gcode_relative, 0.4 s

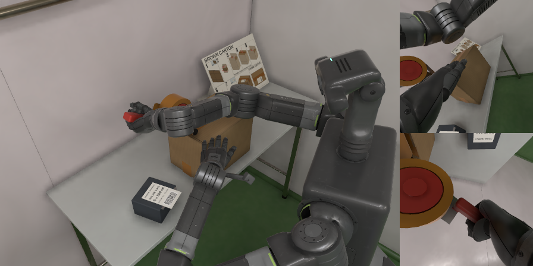R 633 15 1138, 84 -51 18, 38 31 -87, 0, tips -2 46 118, 20 33 79, 6 36 73, -9 32 68, -20 32 77. L 373 -28 944, 13 -36 -92, -32 87 -38, 29, tips 56 -104 75, 27 -143 97, 4 -153 102, -17 -141 102, -40 -123 85. Base. Camera 79 648 1705, 36 -68 -64, -89 -46 -2

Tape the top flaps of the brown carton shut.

T1 G91 G1 X1.2 Y5.5 Z-1.6 A-0.7 B0.0 C0.1 S0.0
T2 G91 G1 X-0.3 Y-0.4 Z0.1 A0.0 B0.0 C0.0 S29.1
